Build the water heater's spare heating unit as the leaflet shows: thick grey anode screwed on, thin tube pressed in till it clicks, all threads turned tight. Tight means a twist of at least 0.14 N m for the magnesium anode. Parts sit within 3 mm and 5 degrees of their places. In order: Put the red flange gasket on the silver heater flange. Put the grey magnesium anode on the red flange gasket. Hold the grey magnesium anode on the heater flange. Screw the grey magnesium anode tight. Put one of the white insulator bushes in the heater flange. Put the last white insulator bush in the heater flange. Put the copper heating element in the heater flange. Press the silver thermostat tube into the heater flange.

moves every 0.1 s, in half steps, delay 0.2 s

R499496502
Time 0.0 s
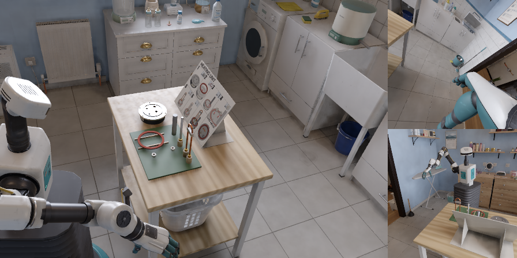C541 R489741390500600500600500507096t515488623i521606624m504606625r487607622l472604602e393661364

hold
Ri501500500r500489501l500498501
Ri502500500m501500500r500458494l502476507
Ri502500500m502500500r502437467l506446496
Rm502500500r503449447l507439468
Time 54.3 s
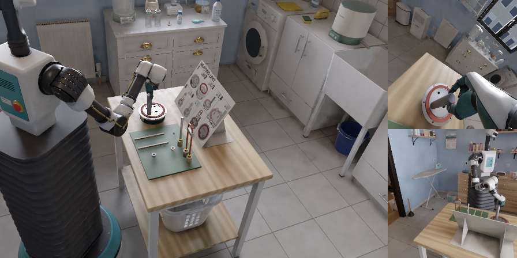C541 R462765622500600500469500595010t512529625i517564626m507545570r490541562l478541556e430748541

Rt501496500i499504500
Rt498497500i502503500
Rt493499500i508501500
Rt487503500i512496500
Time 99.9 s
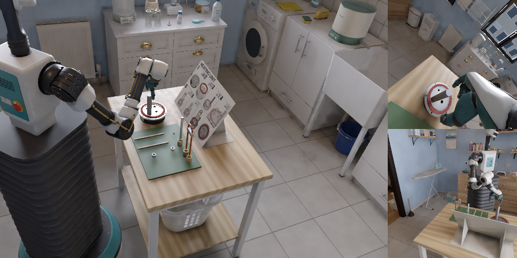C541 R465754608507600505457499590045t515507624i515590625m506544574r490540566l479539559e442748523

R528568411505492490500t500508500i500488500
R524576416503490489500t500502500i500496500
R522578417502488487500t501512498i501487498m500500498r500500498l500500498
R527578415502488485500t500501500i500496500m501500500r500500499l500499500
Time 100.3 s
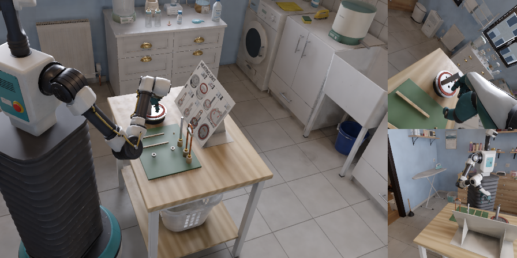C541 R472765590514599510453498588024t515520625i515575625m506543574r490540566l479539559e453741492

R534576417504488484500t501512497i501486497m500500498r500500498l500500499
R551568423506492486500t499496501i499503501m500500501r500500501l500500501
R565560431507494488500
R576546445507498490500
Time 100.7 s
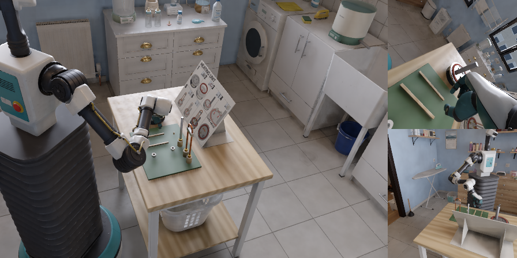C541 R478780575522597513446501584011t516528623i516565624m506543573r490540565l479539558e459727472

R574536460506502492500
R559530474505504494500i500501500
R539528484503504497500
R519520494
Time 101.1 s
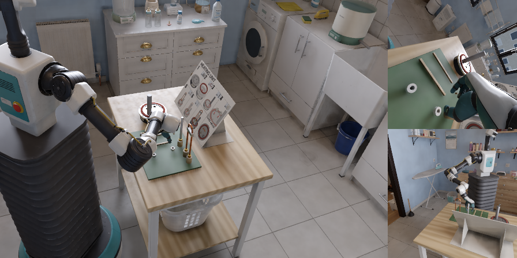C541 R493789564528594518446501584020t515522625i515571626m506543574r490540566l478539559e464717468

R506510498
R501502502
hold
hold
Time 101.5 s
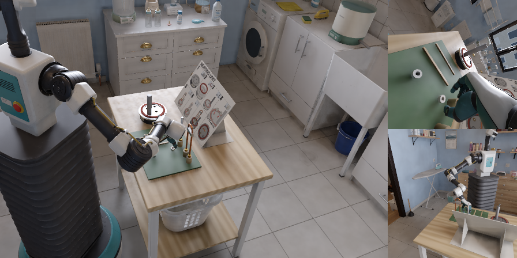C541 R496792563529594518446500584021t515522625i515572626m506543574r490540566l478539559e462719469

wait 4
R499498502
hold
hold
hold
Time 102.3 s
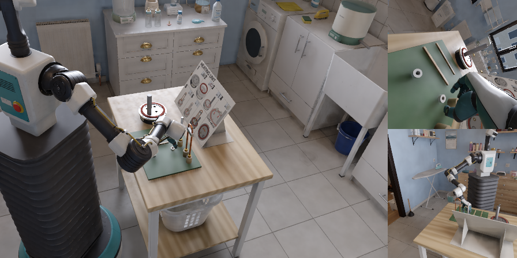C541 R496793563529594518446500584021t515522625i515572626m506543574r490540566l478539559e462720469

R499516502
R499534502
R497542503500498500500
R497532505
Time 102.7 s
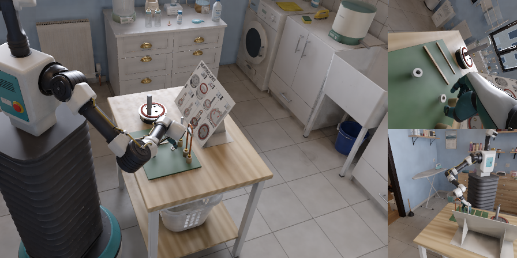C541 R496797563529594518447500585021t515522625i515572626m506543574r490540566l478539559e460724470

R499518502
hold
hold
hold
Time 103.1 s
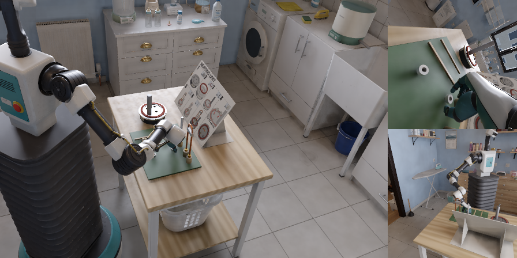C541 R496801564529594519446500584021t515522625i515572626m506543574r490540566l478539559e457729472

Rt500506500i500495500
hold
Rt500506500i500494500
Rt500505500i500494500
Rt500505500i500494500
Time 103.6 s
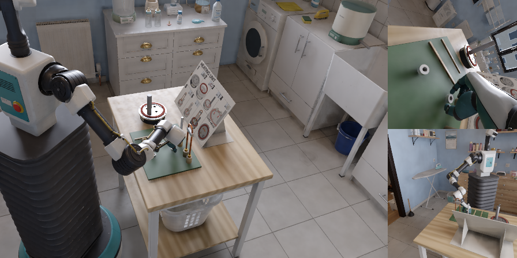C541 R496800564529594519446500584013t515528625i515567626m506543574r490540566l478539559e457729472

Rt500505500i500494500
Rt500503499i500496499
Rt501508497i501492497m500500498r500500498l501500499
Rt501512496i502488496m500500497r500500497l501500497
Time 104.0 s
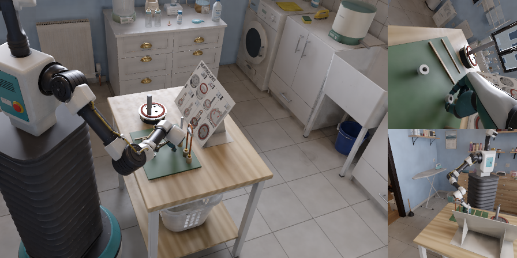C541 R496800564529594519446500584009t515530625i515563626m506543574r490540566l478539559e457729472

Rt501513496i502488496m500500497
Ri502488496m500500497r500500497l501500497
Rm500500497r500500497
Rm500500497l500500498
Rm500500497r500500497l500500498
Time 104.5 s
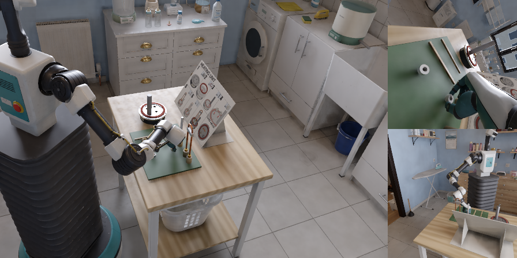C541 R496800564529594519446500584007t515531624i515562625m506544570r490540562l479539556e457729472

hold
Rm500500497r500501497l500501498
R492488502500498500500
R480470504500492500500m500500497l500501498
R458454512500482500500r500501499
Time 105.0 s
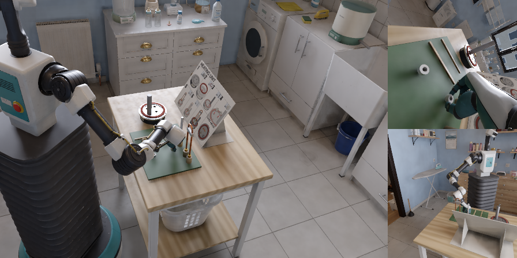C541 R496800564529594519445500584007t515531624i515562625m507544565r490541558l479540553e457728472

R433446526500472500500
R426440546500466500500m500501499r499501499l500501499
R443430571500468500500
R468424591500476500500
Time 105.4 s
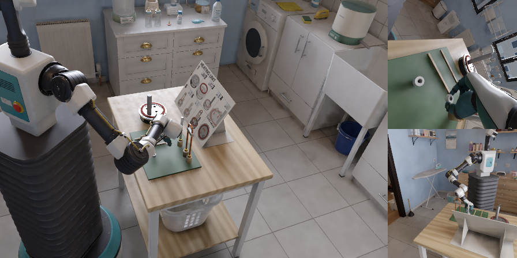C541 R486791568526594523433500575007t515531624i515562625m507544564r490541557l478541551e459725471

R490424603501484502500r500502499
R503428605499490502500
R513432611500494500500
R514440613500496500500
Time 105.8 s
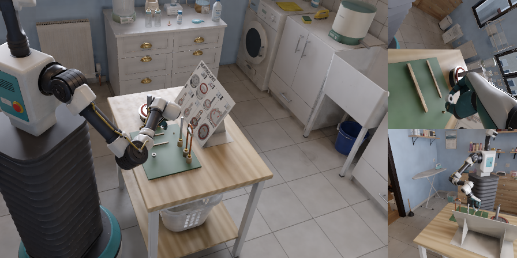C541 R483778586522594526424500565008t515531624i515562625m507545563r490543556l478542551e457736489

R511450618500496500500
R502464620500494500500
R493480625499490498500
R483500621499488498500
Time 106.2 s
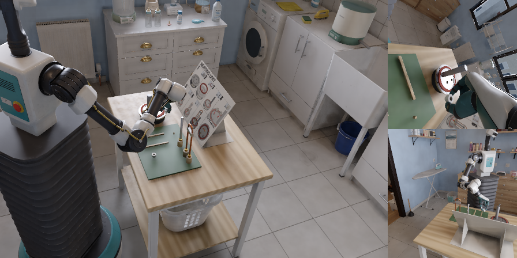C541 R485769607521594527422499563008t515531624i515562625m507545563r490543556l478542551e452742519

R472516620499484498500
R459534610499482498500
R447548599501478498500
R441560571501478498500
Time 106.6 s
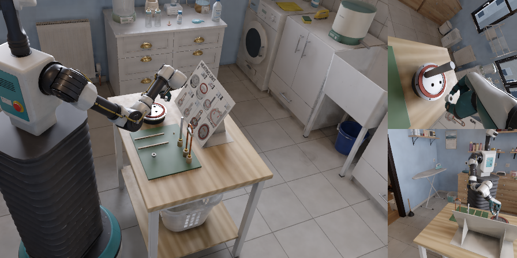C541 R481771630518594528416500555008t515531624i515562625m507545563r490543556l478542551e444737546

R439566541502476499500
R446564514500478500500
R458556498500484500500
R473540493500490500500
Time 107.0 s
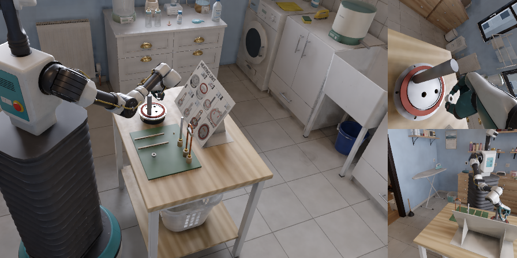C541 R470783640514594531409500541008t515531624i515562625m507545563r490543556l478542551e438733557

R486522494
R495508497
hold
hold
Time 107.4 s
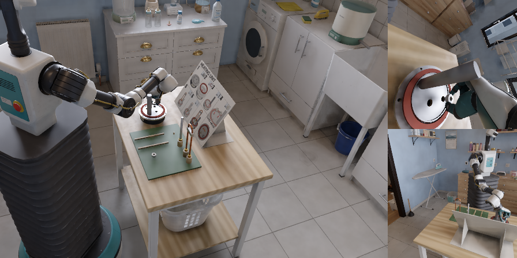C541 R467789640512594531407500537008t515531624i515562625m507545563r490543556l478542551e436734557

hold
hold
hold
R499496496
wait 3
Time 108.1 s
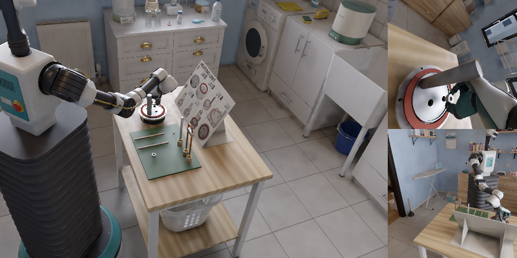C541 R467790639512594531407500537008t515531624i515562625m507545563r490543556l478542551e437734557

hold
R497498497
R497500497
R497502497
R498502499
R498504499
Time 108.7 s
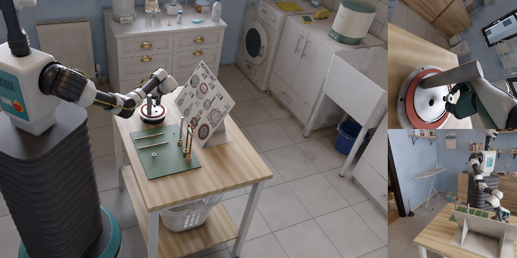C541 R467790639512594531407500537008t515531624i515562625m507545563r490543556l478542551e436734556

R498504499
R496506499
R496504499501500498500
R496504499
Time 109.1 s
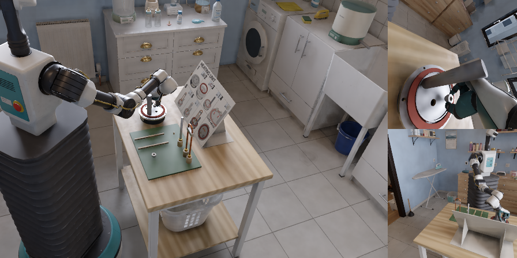C541 R467792639512594531407500537008t515531624i515562625m507545563r490543556l478542551e437734556

R497504497
R498496499
hold
hold
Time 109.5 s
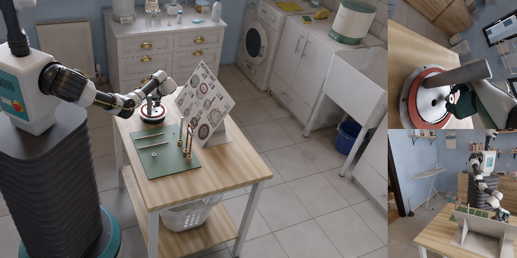C541 R467792639513594532407500537007t514531624i515563625m507545563r490543556l478542551e436734556

hold
hold
hold
R499490498
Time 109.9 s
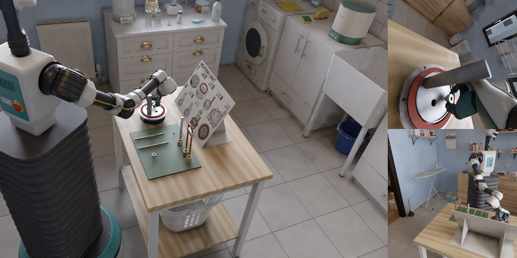C541 R467792639513594532407500537008t514531624i515563625m507545563r490543556l478542551e436734556

R499486498
R498486499
hold
hold
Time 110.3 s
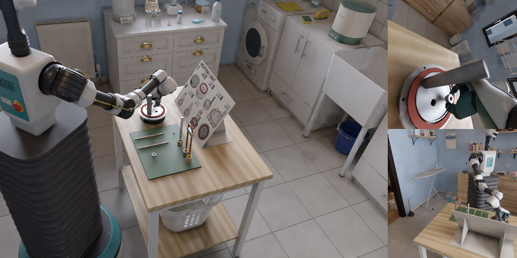C541 R467791639513594532407500537008t515531624i515563625m507545563r490543556l478542551e436735556

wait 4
R498498501501500502500
R499500502501500504500
R498502501
R498504499
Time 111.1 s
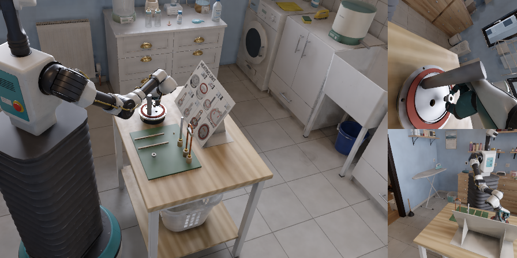C541 R467791639512594532407499537008t515531624i515563625m507545563r490543556l478542551e437734556

R498504499
R498504499
R498504499
R496504499
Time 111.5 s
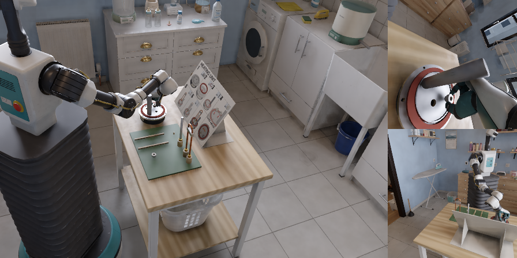C541 R467792639511594532407498537008t515531624i515563625m507545563r490543556l478542551e437734557

hold
R498496499
hold
hold
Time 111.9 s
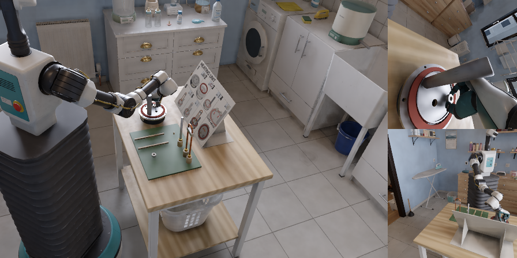C541 R467793639511594532407498537008t515531624i515563625m507545563r490543556l478542551e437734557

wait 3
Rt501511497i502489497
Rt500505499i501495499
Rt500499500i500501500
Rt500497500i499502500
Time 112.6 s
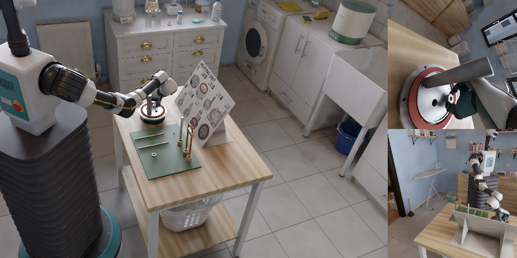C541 R467793639511594532407498537008t515531624i516563626m507545563r490543556l478542551e437734557

Rt500496500i499504500
Ri500503500
hold
hold
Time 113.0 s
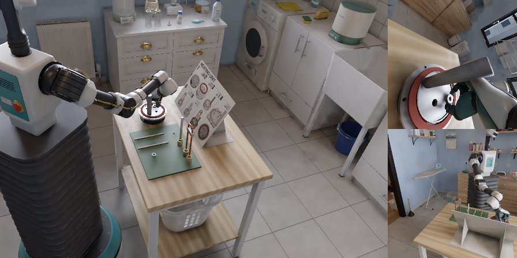C541 R467793639511594532407498537014t515527624i515567626m507545563r490543556l478542551e437734557

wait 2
R504476505498504501500t500495500i500504500m500499503r500499502l500499501
R515452508498510501500m500499506r500496504l501498505
R537426512495518504500r500499505l500499504
R554416505492526507500m500500506r500499503l501498504
R560416478490526509500m500500505r500501504l500499504
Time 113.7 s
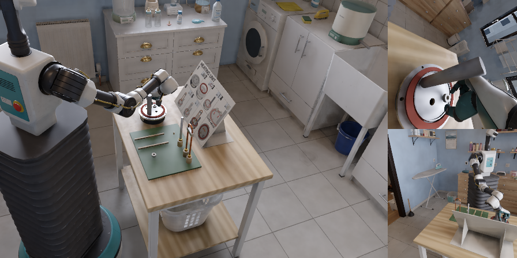C541 R470786640512595530409498542020t515523624i515571626m507544568r490541560l478540554e438732557

R554428443488522510500m500500505l501499504
R540446409488514510500m499500502r500501503l500501503
R530456394490506509500m499500501r500500502l501500502
R517470385490500509500l500500501
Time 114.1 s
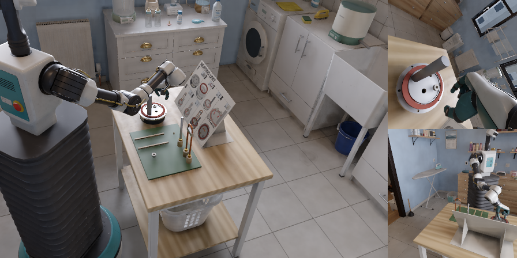C541 R480774635511597523416497555020t514522624i515572626m507544573r490541563l479539558e446732552

R512476382490498507500m500500501r500499501
R505484382490496507500r500499501
R503488382490496507500
R499498382488496508500
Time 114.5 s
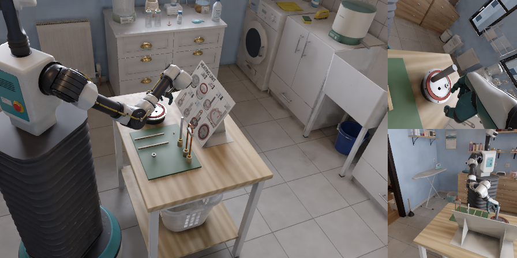C541 R483769613507598516417496556020t514522624i515572626m506543574r490541565l478539560e453737533

R495510383487498506500
R487524383488500503500
R482534387490502503500
R476540390493504504500
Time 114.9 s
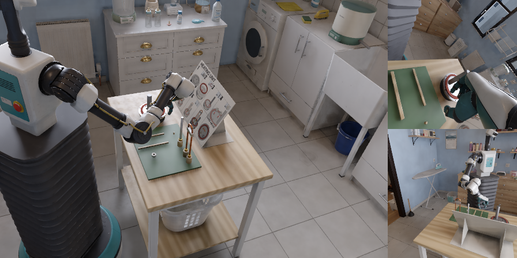C541 R483769591503600509416497555020t514522624i515572626m506543574r490540566l478539560e460737509

R476546395493504504500
R474552397493506504500
R474554401492506502500
R476554411494506502500
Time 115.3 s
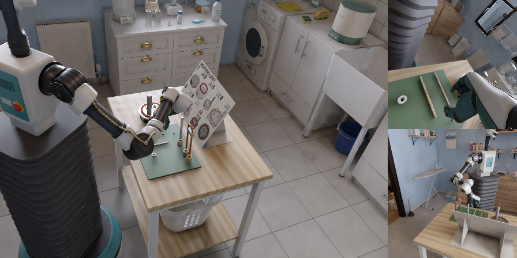C541 R479778570501600504418499557020t514522624i515572626m506543574r490540566l478539560e464728485

R478550425496504501500
R484546446498504501500
R487540462498504501500
R493526481
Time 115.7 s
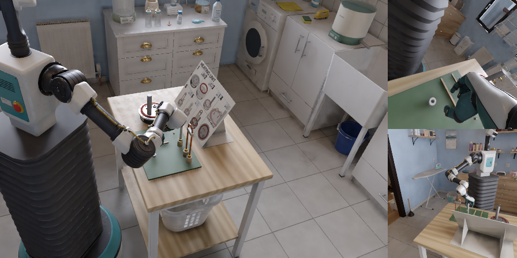C541 R475788554500600501420500560020t514522624i515572626m506543574r490540566l478539560e465717471

R496512493
hold
hold
R499498502
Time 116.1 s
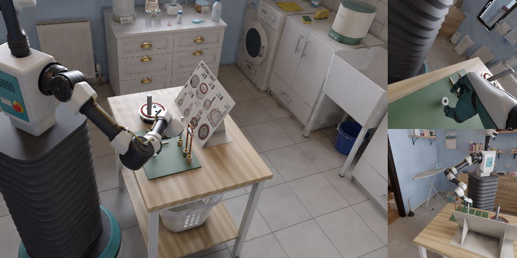C541 R474793550500600500421500561020t514522624i515572626m506543574r490540566l478539560e464717470

hold
hold
hold
hold
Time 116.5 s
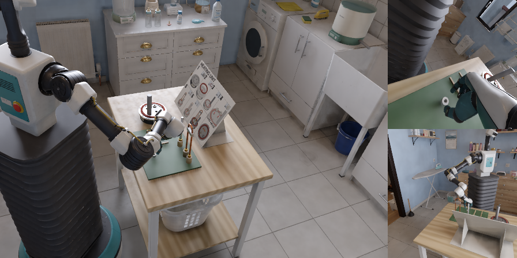C541 R474793550500600500421500561020t514522624i515572626m506543574r490540566l478539560e464718470

hold
R499498502
R499498504
hold
R499498502
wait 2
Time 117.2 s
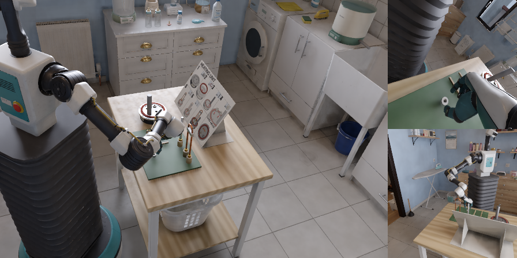C541 R474793551500600500421500561020t514522624i515572626m506543574r490540566l478539560e464719470

R498516501
R500532500
R498540501
R501532502
R498518501498498501500
hold
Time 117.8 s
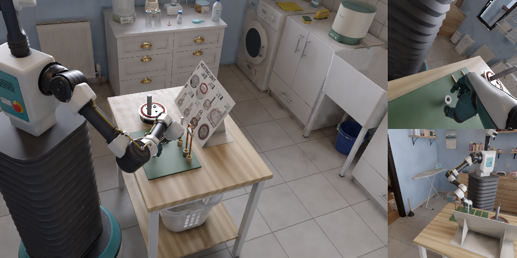C541 R474799550500600500421500561020t514522624i515572626m506543574r490540566l478539560e459726472

hold
hold
Rt501505500i500494500
hold
Ri499494499
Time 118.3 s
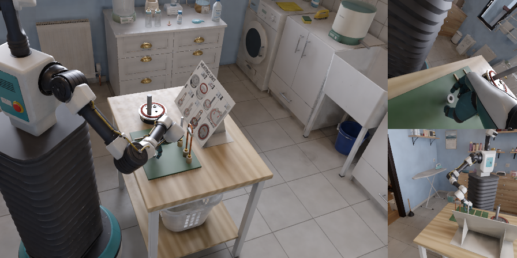C541 R474801550500600500420500560020t515522624i515572626m506543574r490540566l478539560e458728473

Rt500504500i500494499
Ri500495500
Rt499503500
Rt500501500i500499500
